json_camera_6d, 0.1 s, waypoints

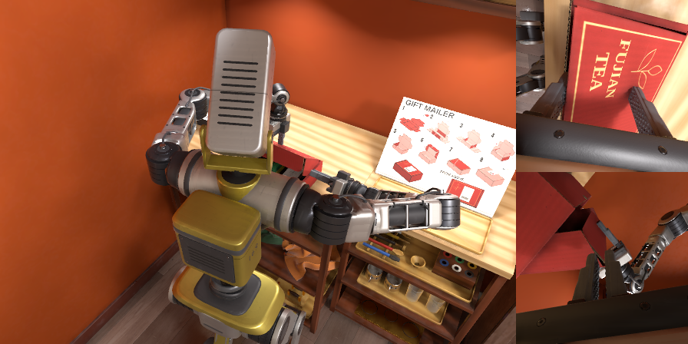R 192 5 1324, -81 -39 44, -51 8 -86, 10. L 61 -95 1440, -4 79 61, 58 -47 66, 71. Base. Camera 1036, -2 -74 -67
{"right": {"position": [0.192, 0.005, 1.324], "rotation": [-0.295, 0.919, 0.261, -0.508, 0.081, -0.857], "gripper": 0.010}, "left": {"position": [0.061, -0.095, 1.440], "rotation": [-0.811, -0.385, 0.441, 0.584, -0.473, 0.660], "gripper": 0.071}, "base": [0.000, 0.000, 0.000]}

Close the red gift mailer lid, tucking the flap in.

{"right": {"position": [0.192, 0.005, 1.325], "rotation": [-0.298, 0.919, 0.259, -0.506, 0.078, -0.859], "gripper": 0.010}, "left": {"position": [0.062, -0.094, 1.445], "rotation": [-0.811, -0.384, 0.441, 0.584, -0.482, 0.653], "gripper": 0.071}, "base": [0.000, 0.000, 0.000]}
